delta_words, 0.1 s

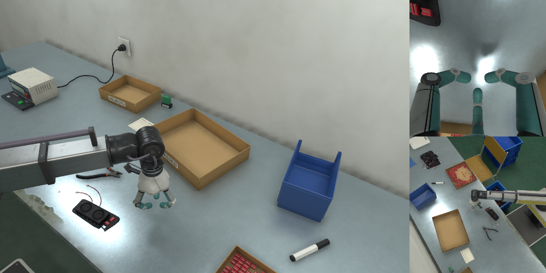R -127 746 592, 0 100 0, 83 0 56, 28, tips 0 -22 133, 19 11 133, -19 11 133. Camera 1546, 2 62 78, 100 -3 0

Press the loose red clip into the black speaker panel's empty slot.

R right 8 away 9 ccw 9 close 1t500500500i500500500m500500500
